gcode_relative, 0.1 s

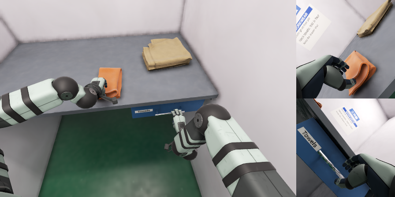R 571 -82 735, 76 17 -62, 60 15 78, 37, tips 13 15 105, 17 64 105, 3 65 105, -10 64 103. L 579 255 895, 38 6 -92, -91 -16 -38, 32, tips 13 -17 104, 17 -61 106, 3 -62 105, -11 -61 102. Base. Head 6 49. Camera 133 9 1375, 65 6 -75, 10 -100 0

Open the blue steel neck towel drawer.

T1 G91 G1 X2.2 Y0.0 Z-1.0 A0.0 B0.0 C0.0 S37.5
T2 G91 G1 X0.0 Y0.0 Z0.0 A0.0 B0.0 C0.0 S31.3
